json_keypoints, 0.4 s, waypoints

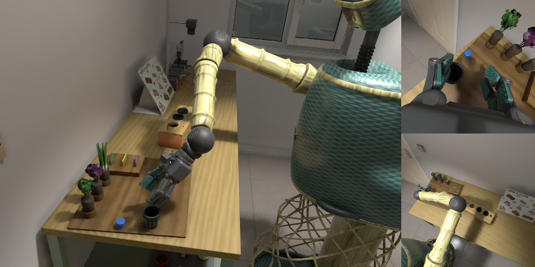R 634 377 116, 54 43 -72, 62 -78 0, 70. Base. Camera 349 1071 735, 18 -87 -47, -97 -24 8
{"arm": {"points": [569.2, 325.8, 202.4, 606.4, 412.7, 115.8, 662.4, 342.0, 116.0]}, "base": [0.0, 0.0, 0.000]}

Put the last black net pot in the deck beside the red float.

{"arm": {"points": [566.2, 357.7, 198.9, 600.5, 445.6, 112.2, 658.9, 376.8, 112.5]}}
